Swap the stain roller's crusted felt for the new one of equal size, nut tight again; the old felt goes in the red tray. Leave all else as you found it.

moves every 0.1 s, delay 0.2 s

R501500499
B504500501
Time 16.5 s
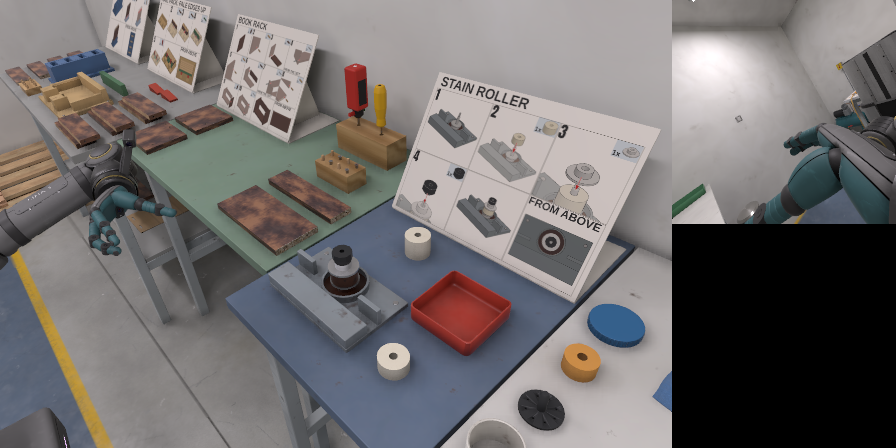C537 R424592383586515451453484413081t513490603i518589604m503590605e342611375

B515500503
B529500505
B542500507
B551499510
B557499511
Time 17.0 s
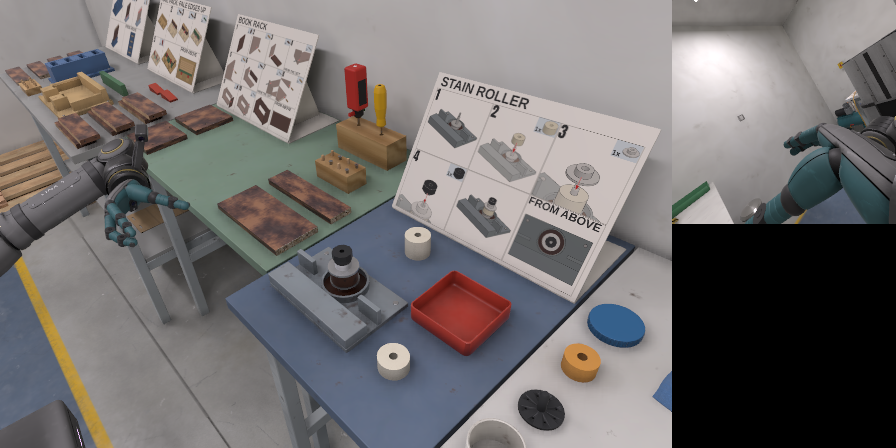C537 R430592389587515452454484412081t513490603i518589604m503590605e347611379

B560500511
B560500511
B555500510
B546500509
B534500507
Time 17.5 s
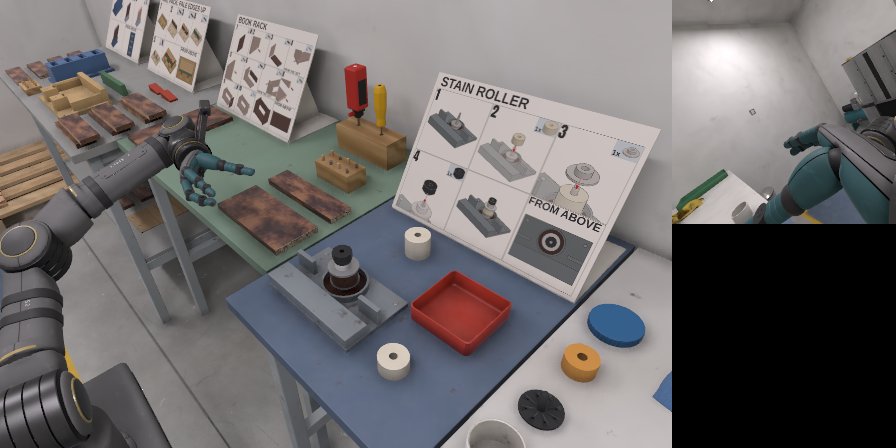C537 R453592411588515456458484411081t513490603i518589604m503590605e369611397

B521500504
hold
hold
hold
hold
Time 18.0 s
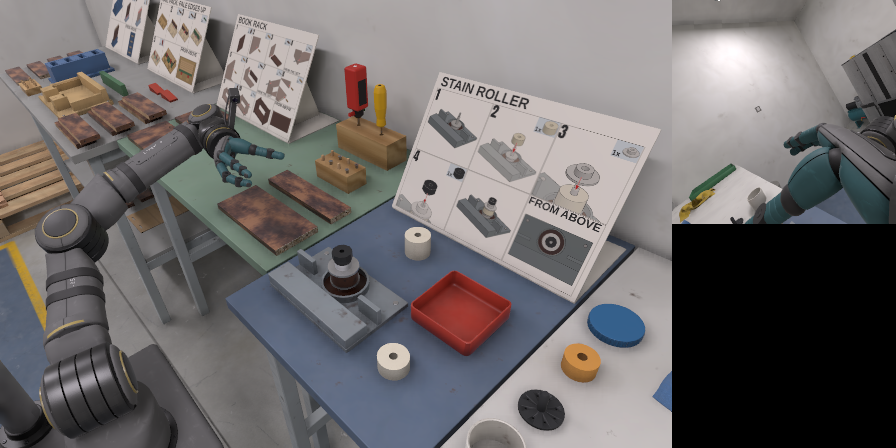C537 R461592420589515457459484410081t513490603i518589604m503590605e380611406

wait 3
Rm500498500
Ri498500500m500483498
Ri496500500m500460486
Ri496500500m501453466
Ri497500500m502466461
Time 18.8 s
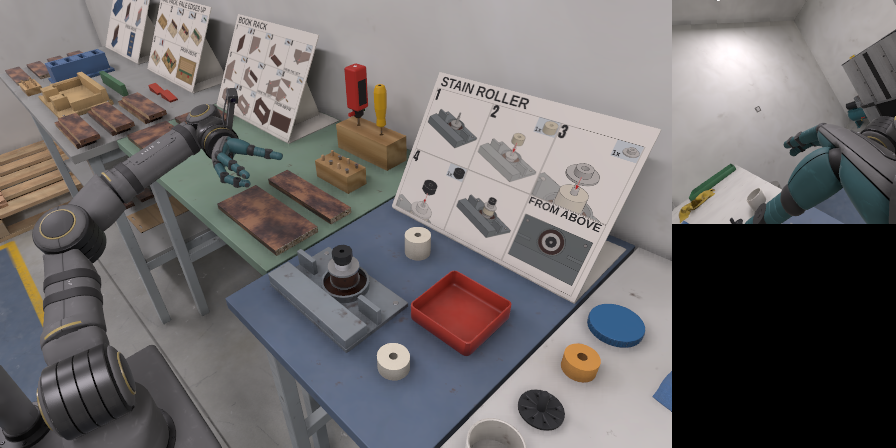C537 R461592420589515457459484410081t513490603i517589604m503585605e380611406

Rm502486472
hold
Rm500499496
Rt500501500i500499500
R503495499t500506501i500494501
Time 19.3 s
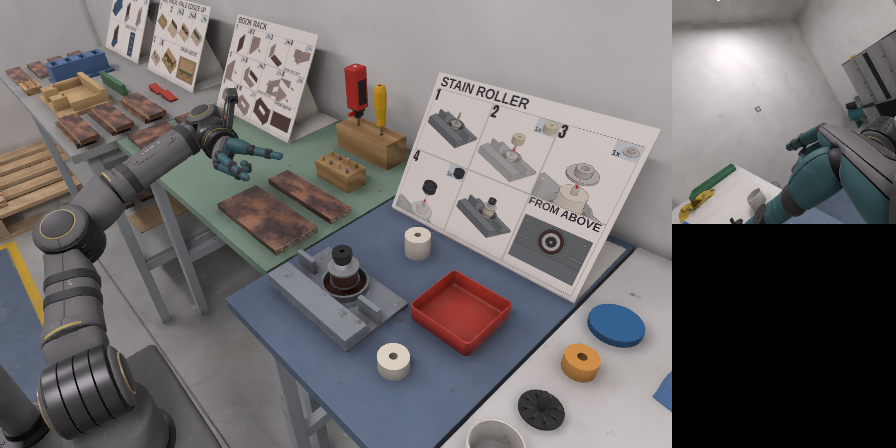C537 R461592420589515457459484410061t513490603i513589604m505537564e380611406

R505490498500500501500t500509501i500491501
R512491495502498507500t500508501i500492501
R520499491504496516500t500509501i500491501m500500499
R526509488507494525500t500501500i500498500
R529518487509492531500t500501500
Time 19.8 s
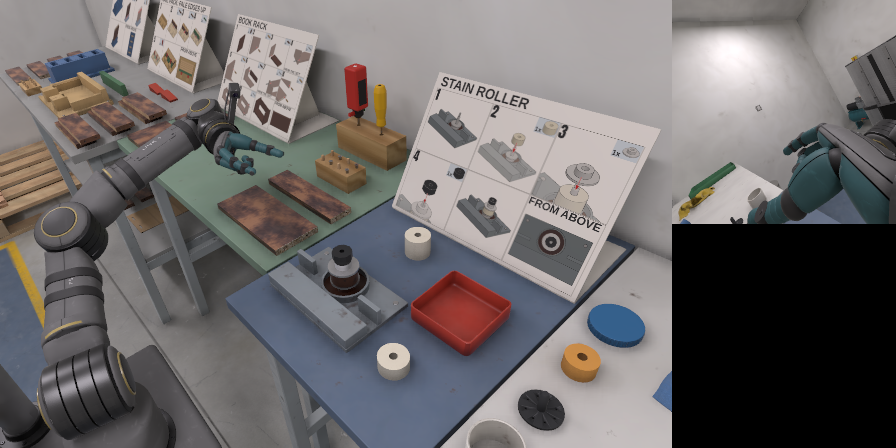C537 R464590419589522459462483409046t513499605i513578605m505536563e382608406

R530523487510491535500
R530527487511490537500
R530528487511490537500
R530529488511490537500m500500501
R530529488510490537500
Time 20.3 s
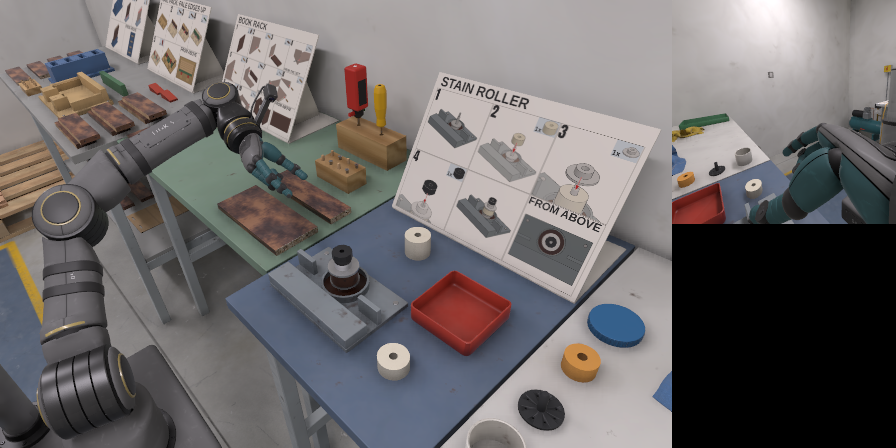C537 R476601414570567474483481403045t513500605i513578605m505536562e390596401

R530529488511490537500
R529530488511490537500
R529531488511490537500
R525531490510491533500
R519528492509492528500
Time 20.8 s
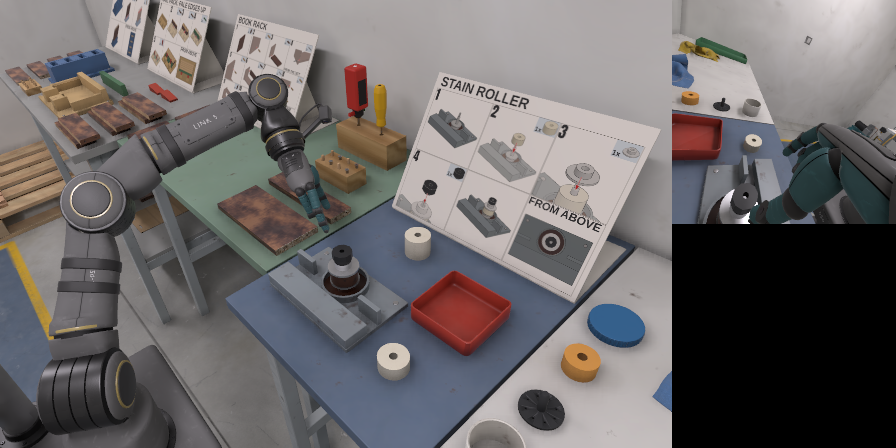C537 R487615410527596492505490401045t513500605i513578605m505536563e408591397

R512520495506495519500e528503493
hold
hold
hold
hold
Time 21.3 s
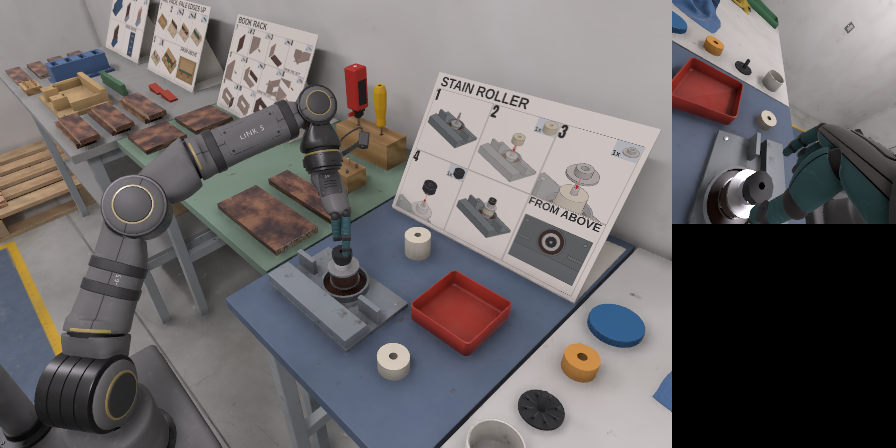C537 R491623409500600500513500401045t513500605i513578605m505536563e419592395

R499509501i500498500
R498517502500500501500t500504500i500494500
R498523502
R499522501t500504500i500494500
R500516500t500503500i500494500
Rt500503500i500495500
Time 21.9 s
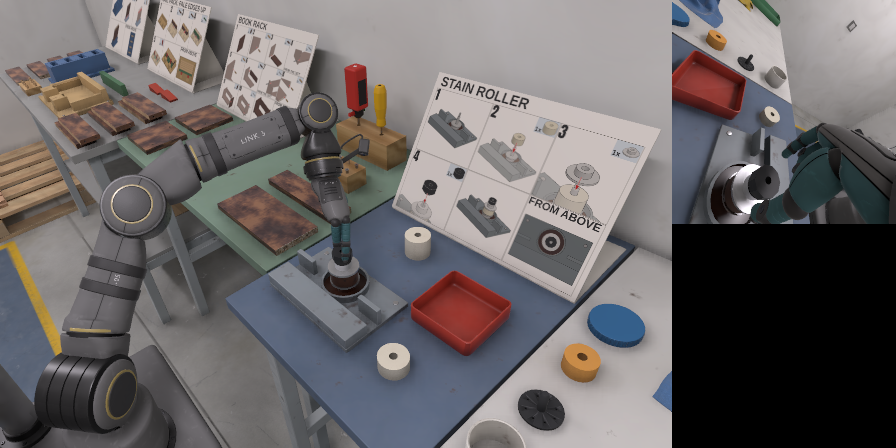C537 R491627409500600500513500401040t513503605i513573605m505536563e418592396

Rt500503500i500495500
Rt500503500i500495500
Rt500503500i500495500
Rt500504500i500495500
Rt500504500i499496500
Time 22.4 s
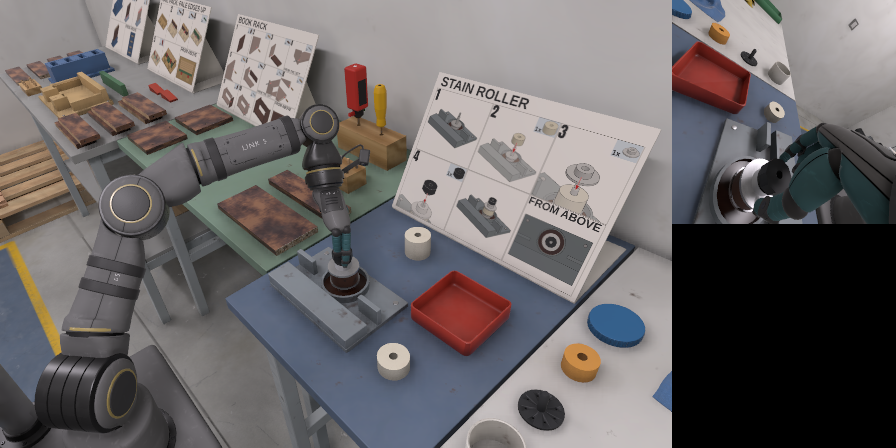C537 R491631410500600500513500401031t513508605i513565605m505536563e417593397

Rt500504500i499496500
Rt500505500i500495500
Rt500505500i500501500
Rt500505500i500501500
Rt500505500
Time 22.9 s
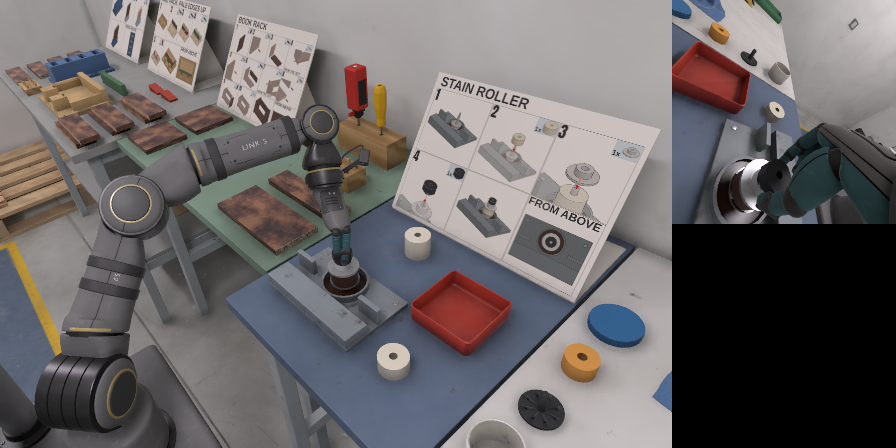C537 R491631410500600500513500401024t513513605i513561605m505536563e417593397

Rt500505500
Rt500501500i500498500
Rt501519494i502479494m500500498
Rt504537484i506463483m500500497
R501500498t507548471i509455470
Rt507546472i509456471m500500497
R501499498t507547471i509455470m500500497
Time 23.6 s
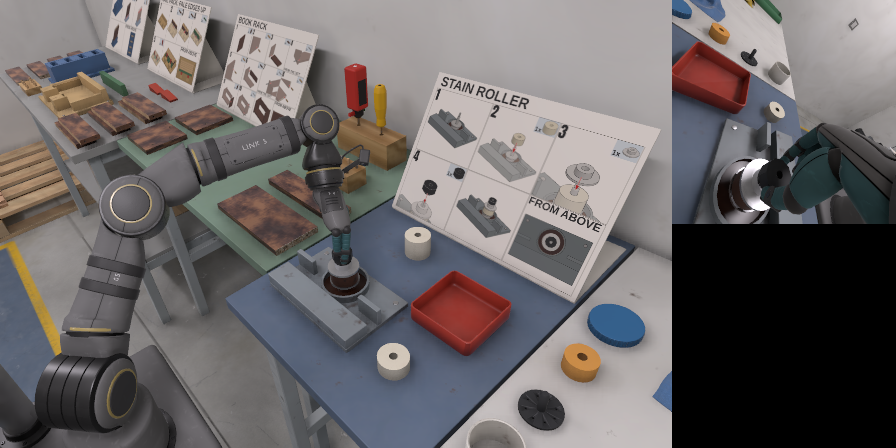C537 R491631410500600500513500401016t513520604i512559605m505536561e417593397

hold
Rt507546472i509454470m500500497
hold
hold
R501499497500500500500m500500498
R501499497500499500500
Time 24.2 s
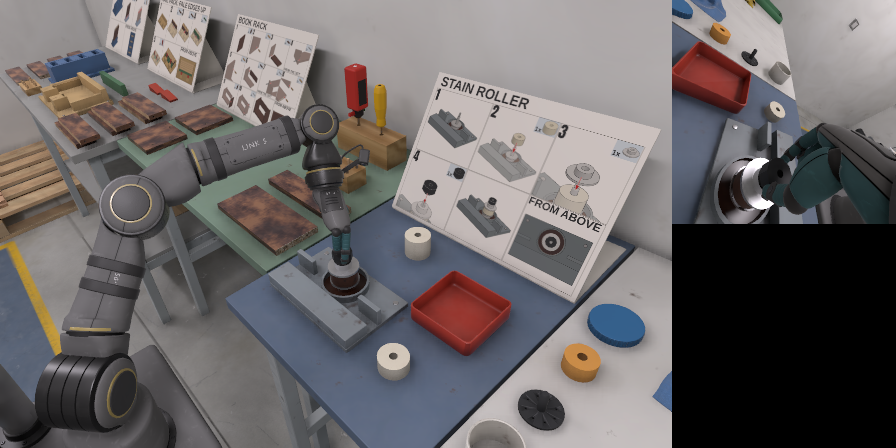C537 R491631410499600500514500401015t513521604i513560605m505536556e417593397

R501499497500497500500
R501499497500492500500m500501498
R501499497500474500500
R502498497500455500500e464468475
R502498497500441499500
R502498497500435499500e467456443
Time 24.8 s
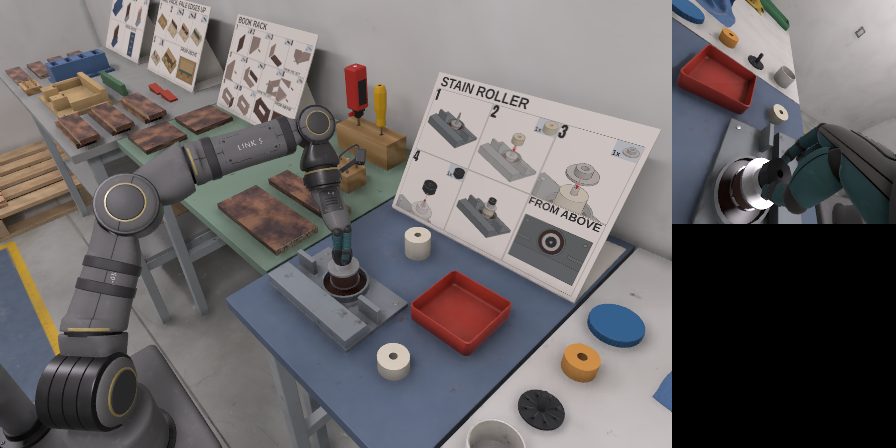C537 R491631410499600500524500403015t513521604i512560605m505537553e414591396

R502498497499433499500
R503498498499432500500e497463415
R503499499500432500500
R503499499500432500500
R503499500501432499500e541500401
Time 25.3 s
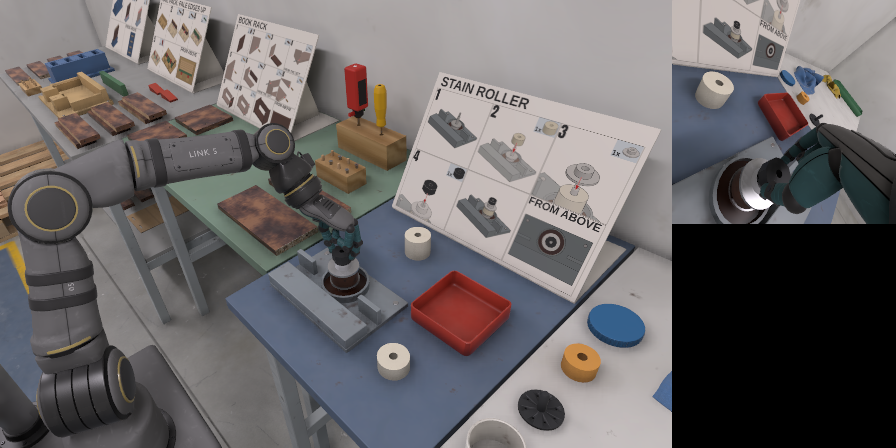C537 R490631410499600499591500458016t515520604i512559604m505537553e402574373

R502499500501432499500
R502499501501432499500
R502499501501432499500
R502499501501432500500
R502499501501432500500
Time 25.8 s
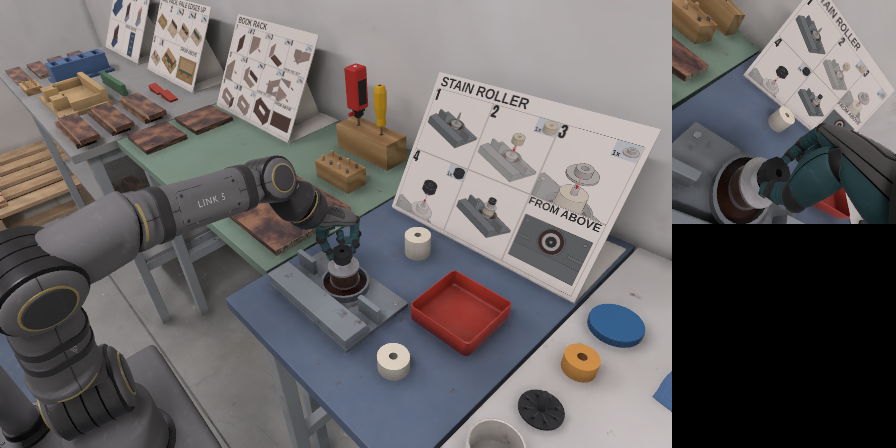C537 R490631409500600499586501551015t516521604i512560604m505537553e420574334

R501499501501432500500t502545472
R501499501501432500500
R501499501501432500500
R500499501501432501500e547541543
R500499501501432501500
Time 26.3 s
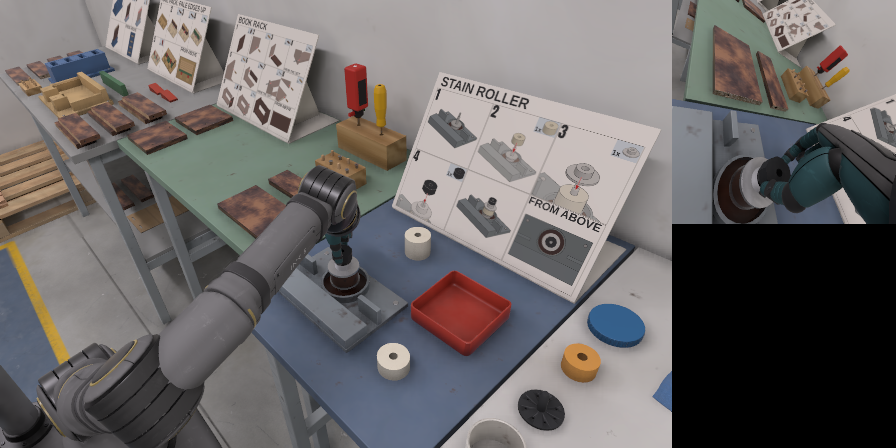C537 R491631409501600499506501600015t516522604i512560604m505537553e447598321

R499499501501435501500t502544473i510452469
R499499502501453501500
hold
R499499501500490500500
hold
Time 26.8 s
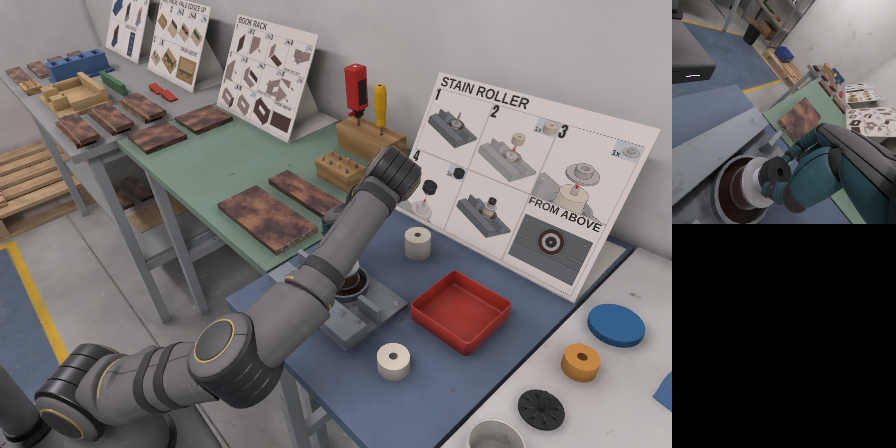C537 R491631409500600500425500566015t514522604i512561605m505537553e461610341

hold
hold
Rt501525491i505471490
Rt501500500i500499500
R499499502500503500500t500499500i500501500
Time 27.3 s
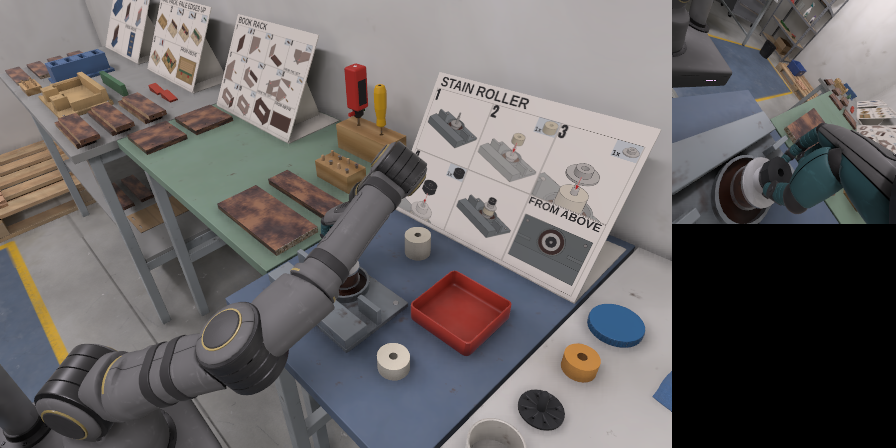C537 R491631409500600500420500559015t513523604i512561605m505537553e462610344

R500499501500509500500t500500499i501502500
R500499501500526500500t500500499i501502500e493497471
R500499500500545500500t500500499i501503500
R500499500500559500500t500493500i500506500m500499504
R500499500501565500500m500499506
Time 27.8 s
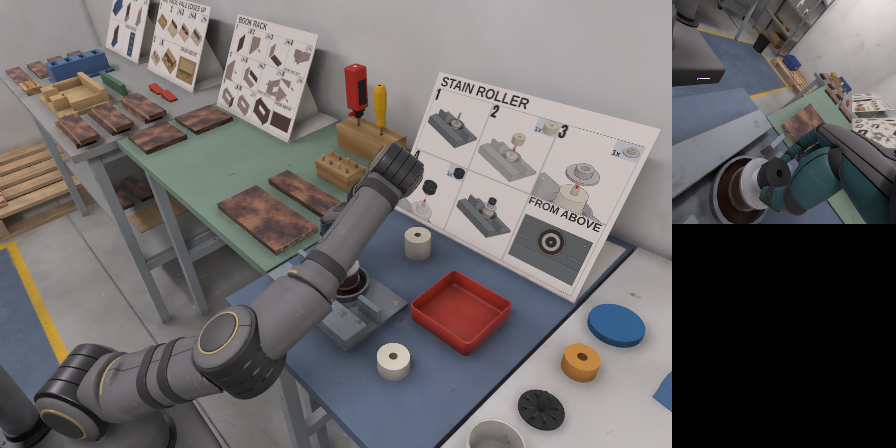C537 R491631410501600500431501572021t513518604i513564605m505537553e460609336

R500500500501567500500t500495501i500503501m500499507e456464457
R500500500501567500500t500499501i500499501m500500505
R500500499501567500500i500497500m500500504
R500500500501566500500t500502500i500497500
R500501500501567500500
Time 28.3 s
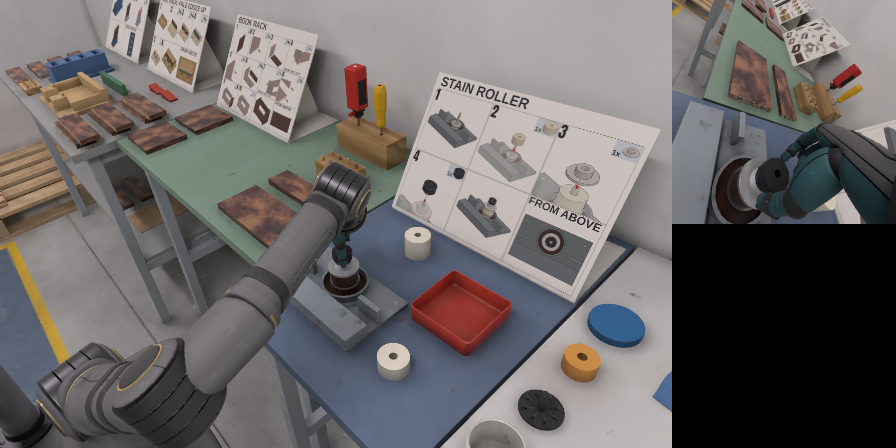C537 R491631410501600499508501600029t513511604i513569606m505536560e447598321

R501502500501567500500i500499500
R501502500501567500500
R501502500501567500500
R501501500500567499500
R501500500500567499500
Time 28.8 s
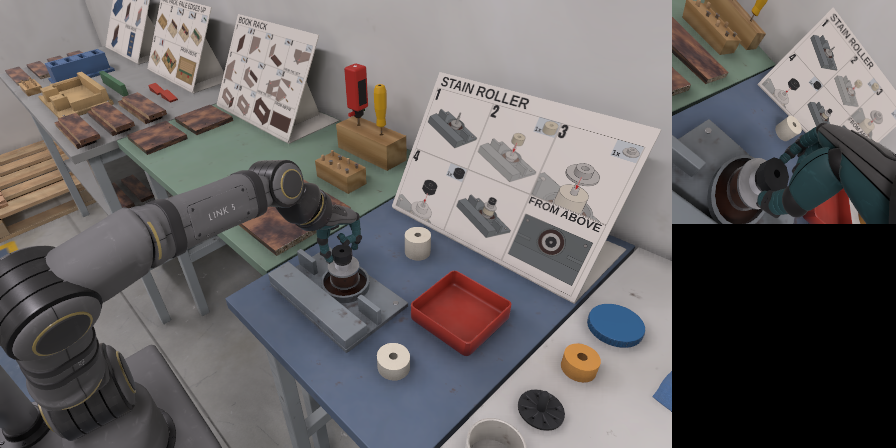C537 R491631409500600499587501550025t513513604i513566605m505536562e419573335

R501499500500567499500
R500500500500567499500e485529594
R500501501499566499500
R500502501499566500500
R500502501499566500500e537545556
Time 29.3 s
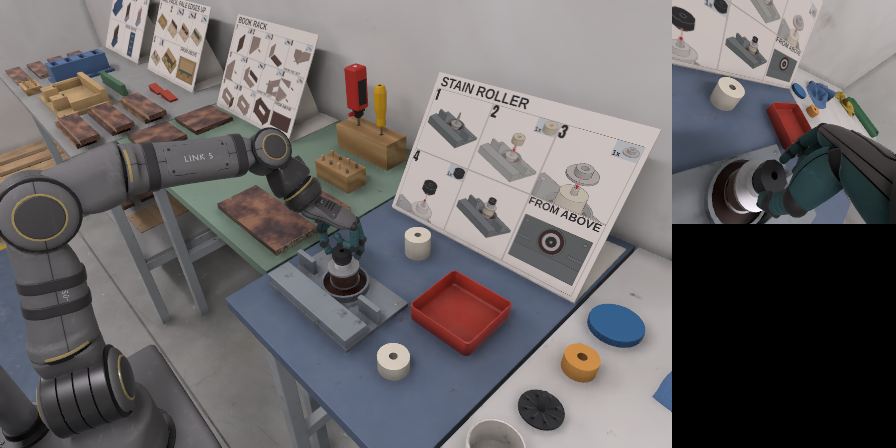C537 R491630409500600500590500456026t513513604i513565605m505536562e402574373

R499503501500563501500
R500502500500545501500
hold
R500500499
hold
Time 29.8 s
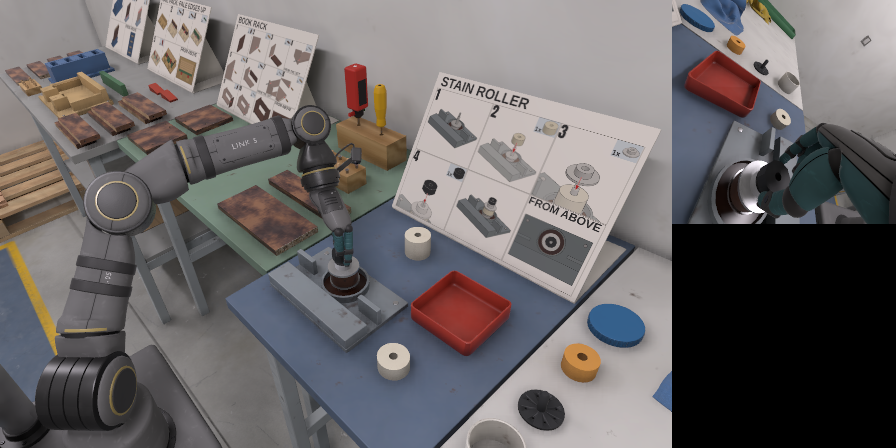C537 R491631409500600500521500402026t513513604i513565605m505536562e414591396

hold
Rt500503500i500497500
R500499499500499500500t500505500i500495500
R500499500500497500500i500495500
R500499500500491500500t500499500i500495500
R501499499500474500500t500499500i500495500
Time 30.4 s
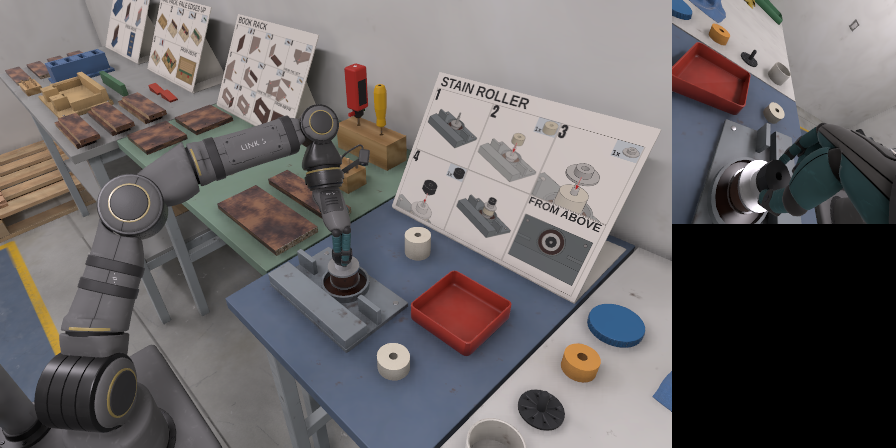C537 R491631409500600500515500401021t513516605i513562605m505536562e416592397

R501499499500455500500i500495500e465469475
R500499500500441500500t500507499i501495499
R500500500500435500500t501513498i502490497m500500498
R500500500500434500500t500519496i502485495m500500497e479459430
R501500500500433500500t500517496
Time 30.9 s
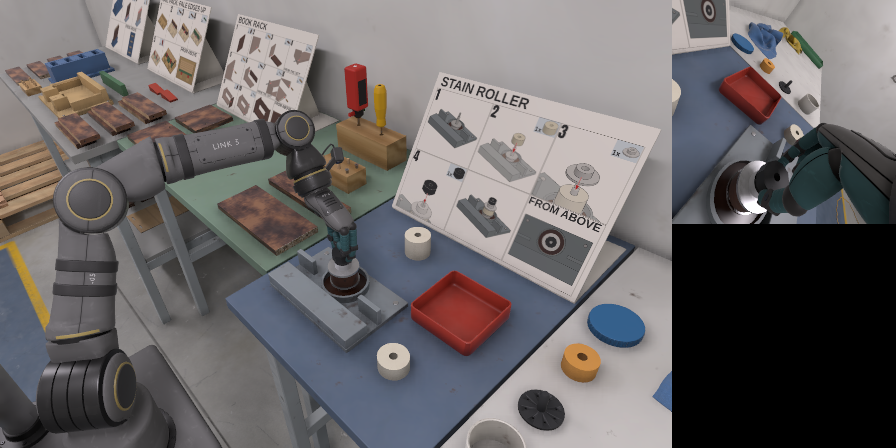C537 R491631409500600500562500421020t513515605i513559606m505536562e407584390

R501500500500433500500t500517496i502484495m500500497
R500501500500433500500m500500497e537486393
R500501501500433500500t499517496
R500500501501433500500m500500497
R500500500501433500500
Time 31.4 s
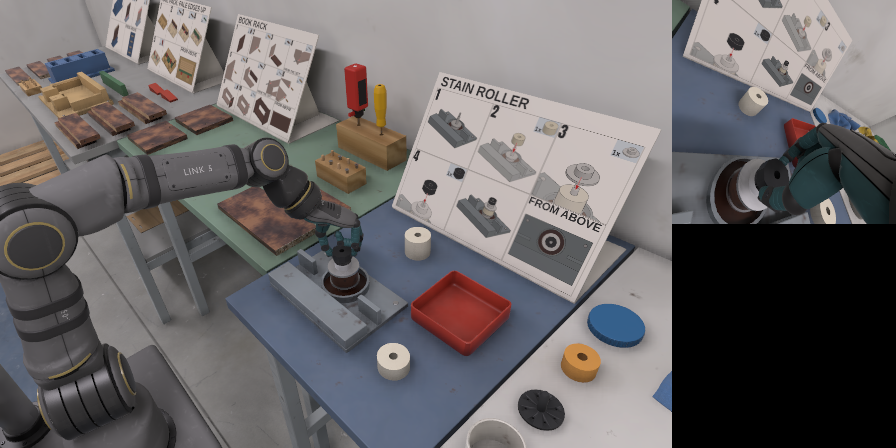C537 R491631409499600499600501506018t515518604i513559605m505536557e407570356

R500500500501433500500
R500500499501433500500t500515497m500501498
R500500499501434500500
R500500499500433500500
R500500500500433500500
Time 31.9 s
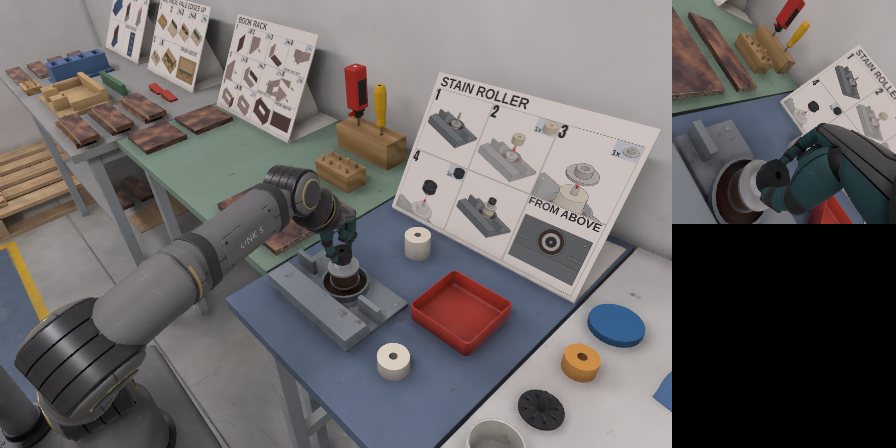C537 R490631410500600500551500586018t512518604i513559605m505537554e433584323

R500501500500433500500
R500501499501433500500e545539543
R500501499500433500500t502515496i502482495m500501499
R500501499500436500500
R500500500500454500500
